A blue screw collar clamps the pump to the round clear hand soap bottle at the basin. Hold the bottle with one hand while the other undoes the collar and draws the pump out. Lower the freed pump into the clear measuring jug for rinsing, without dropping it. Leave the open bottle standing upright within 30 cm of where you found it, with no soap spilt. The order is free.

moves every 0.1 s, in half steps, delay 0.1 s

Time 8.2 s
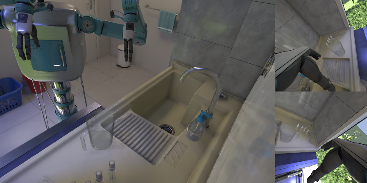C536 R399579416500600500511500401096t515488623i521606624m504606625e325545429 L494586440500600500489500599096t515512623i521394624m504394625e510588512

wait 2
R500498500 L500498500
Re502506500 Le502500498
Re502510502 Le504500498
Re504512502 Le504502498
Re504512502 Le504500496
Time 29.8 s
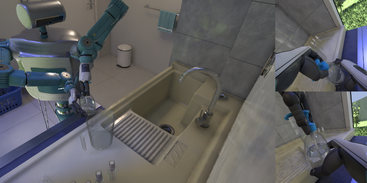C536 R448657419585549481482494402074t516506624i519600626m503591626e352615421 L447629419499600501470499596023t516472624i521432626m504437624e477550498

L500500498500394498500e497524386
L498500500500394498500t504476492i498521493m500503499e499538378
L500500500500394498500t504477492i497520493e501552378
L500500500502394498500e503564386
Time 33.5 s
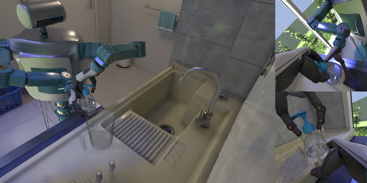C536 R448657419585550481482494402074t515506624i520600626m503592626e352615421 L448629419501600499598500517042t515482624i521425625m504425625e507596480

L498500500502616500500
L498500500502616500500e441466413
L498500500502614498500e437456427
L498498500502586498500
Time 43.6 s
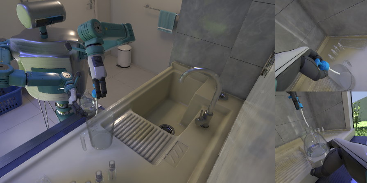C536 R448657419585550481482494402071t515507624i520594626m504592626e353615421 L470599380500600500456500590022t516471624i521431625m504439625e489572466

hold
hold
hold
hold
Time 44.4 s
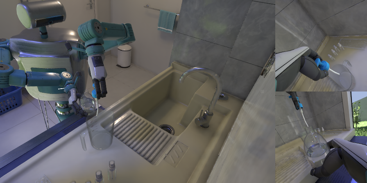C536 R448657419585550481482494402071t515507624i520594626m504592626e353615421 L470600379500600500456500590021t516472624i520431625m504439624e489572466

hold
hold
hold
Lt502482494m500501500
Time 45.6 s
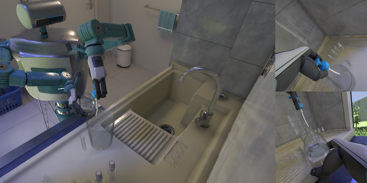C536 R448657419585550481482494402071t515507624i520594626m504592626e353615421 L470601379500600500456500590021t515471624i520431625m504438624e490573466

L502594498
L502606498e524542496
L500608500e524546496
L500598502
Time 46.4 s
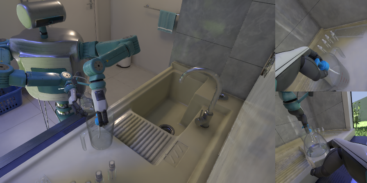C536 R448657419585550481482494402071t515507624i520594626m504592626e353615421 L471637379500600500456500590021t515471624i520431625m504438624e497586465

Lt500501500i500499500m500499500
L500500500t500501500m500498500
Lt500501500i500498500m500497500
Lt500502500i500498500m500497500
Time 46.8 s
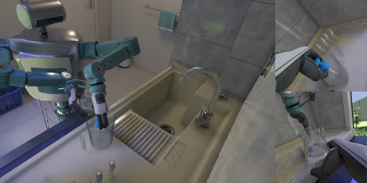C536 R448657419585550481482494402071t515507624i520594626m504592626e353615421 L471640379500600500456500590025t515473624i520429625m504438625e497587465

Lt500505500i500496500m500493500
Lm500493500
Li500499500m500494501
Li501502500
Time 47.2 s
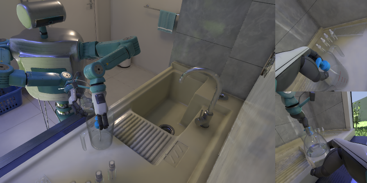C536 R448657419585550481482494402071t515507624i520594626m504592626e353615421 L471640379500600500456500590033t515477624i520426625m504431625e497587465

hold
hold
hold
L500482500
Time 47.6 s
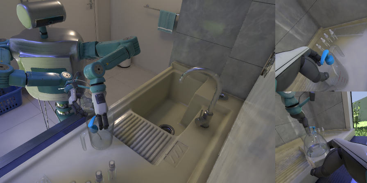C536 R448657419585550481482494402071t515507624i520594626m504592626e353615421 L471640379500600500456500590035t515478624i521428625m504428625e497587465

L500462500t500503501i500497500m500497500
L500436502t500509501i500492500m500491500
L500418504t500514500i500487500m500486500
L500406512498502506500t501517500i500484500m500483500
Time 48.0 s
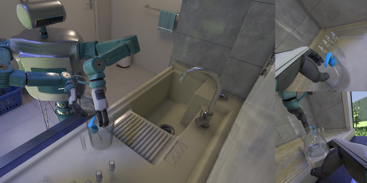C536 R448657419585550481482494402071t515507624i520594626m504592626e353615421 L471633379500600500456500590041t515481625i521425626m504425626e497584466

L500410526494504514500t501518500i500482500m500482500
L504442544490508524500t500518499i500485500m500482499e535520552
L505478556486510530500t500516498i500485498m500484499
L507498560486510534500
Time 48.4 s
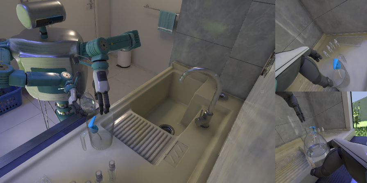C536 R448657419585550481482494402071t515507624i520594626m504592626e353615421 L471616384490599495459500591084t515502625i521404626m504404626e499582473

L505500562486510536500
L503502562488510536500
L503502562490510536500
L503504560490512536500
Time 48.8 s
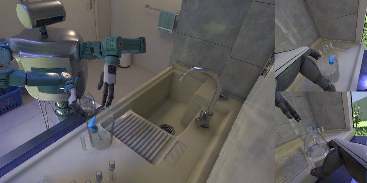C536 R448657419585550481482494402071t515507624i520594626m504592626e352615421 L471615397465593486465501594096t515513623i521395624m504394625e509595489

L503508560490512536500
L497524560490510536500
L489544558492510536500
L479568552492510534500
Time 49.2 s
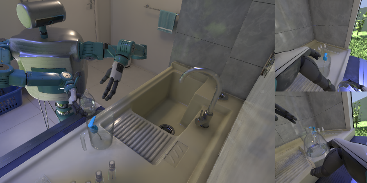C536 R448657419585550481482494402071t515507624i520594626m504592626e352615421 L470617409442580483473501596096t515513623i521395624m504394625e512612504

L474582546494510532500
L476574538496508526500e479558560
L482554528498506518500e482540540
L490528514500502510500e490522522
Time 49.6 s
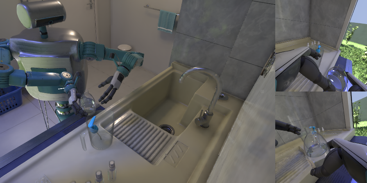C536 R448657419585550481482494402071t515507624i520594626m504592626e353615421 L465631419424563483479501598096t515513623i521395624m504394625e508629518

L496508504
L500502500500500500500
hold
hold
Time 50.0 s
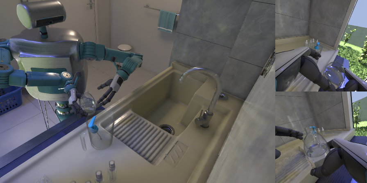C536 R448657419585550481482494402071t515507624i520594626m504592626e353615421 L463635421422560484480500598096t515513623i521395624m504394625e507631521

hold
hold
hold
hold
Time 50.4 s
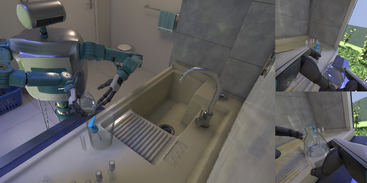C536 R448657419585550481482494402071t515507624i520594626m504592626e353615421 L463635421422560484480500598096t515513623i521395624m504394625e507631520

hold
hold
hold
hold
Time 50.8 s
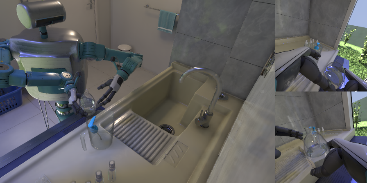C536 R448657419585550481482494402071t515507624i520594626m504592626e353615421 L463635421422560484480500598096t515513623i521395624m504394625e507631520

hold
hold
hold
hold
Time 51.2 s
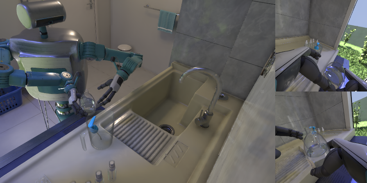C536 R448657419585550481482494402071t515507624i520594626m504592626e353615421 L463635421422560484480500598096t515513623i521395624m504394625e507631520

hold
hold
hold
hold
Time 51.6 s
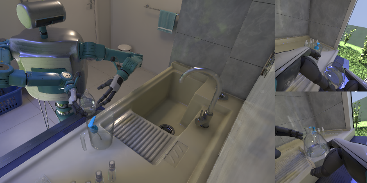C536 R448657419585550481482494402071t515507624i520594626m504592626e353615421 L463635421422560484480500598096t515513623i521395624m504394625e507631520

hold
hold
hold
hold
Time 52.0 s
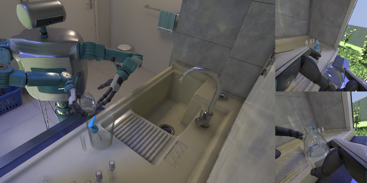C536 R448657419585550481482494402071t515507624i520594626m504592626e353615421 L463635421422560484480500598096t515513623i521395624m504394625e507631520

hold
hold
hold
hold
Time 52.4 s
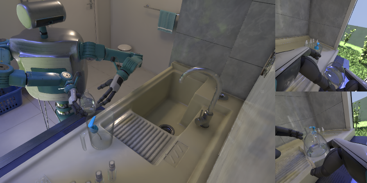C536 R448657419585550481482494402071t515507624i520594626m504592626e353615421 L463635421422560484480500598096t515513623i521395624m504394625e507631520

hold
hold
hold
hold
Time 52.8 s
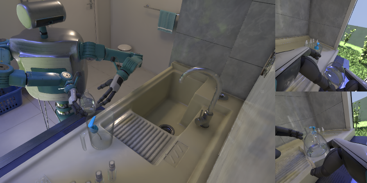C536 R448657419585550481482494402071t515507624i520594626m504592626e353615421 L463635421422560484480500598096t515513623i521395624m504394625e507631520

hold
hold
hold
L488510500
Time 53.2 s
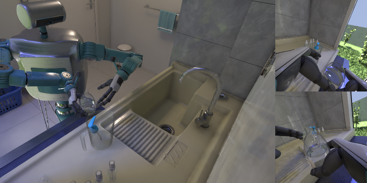C536 R448657419585550481482494402071t515507624i520594626m504592626e353615421 L463635421422560484480500598096t515513623i521395624m504394625e507631520

L476522498
L462532496
L454536494
L454534494
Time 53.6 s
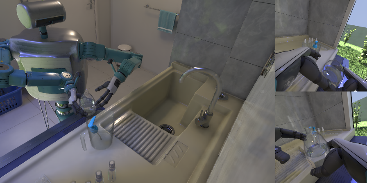C536 R448657419585550481482494402071t515507624i520594626m504592626e353615421 L459639420422560484480500598096t515513623i521395624m504394625e507631520

L462530494
L472524496
L478516496
L488508498
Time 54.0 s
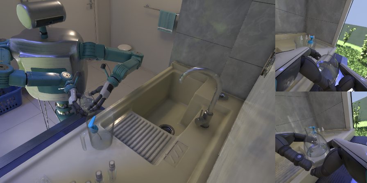C536 R448657419585550481482494402071t515507624i520594626m504592626e353615421 L451645419422560484480500598096t515513623i521395624m504394625e508629519

hold
hold
Lt500492502i500507502m500504501
Lt500487502i500513502m500510501
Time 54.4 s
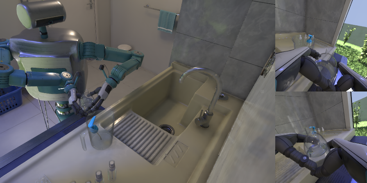C536 R448657419585550481482494402071t515507624i520594626m504592626e353615421 L449646419422560484480500598096t515513623i521395624m504394625e508629518

Lt500484501i500516501m500513500
Lt500488500i500512500m500511500
Lt500503500i500501500m500511500
Lt500493501i499504500m500502500
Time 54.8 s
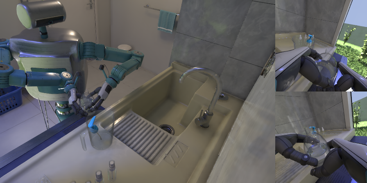C536 R448657419585550481482494402071t515507624i520594626m504592626e353615421 L449646419422560484480500598080t515501624i522408625m504405625e508629518

Lt501475501i499515501m501506500
Lt502457496i499524499m501510499
Lt503454494i499527498m501513499
Li499527498m500514499
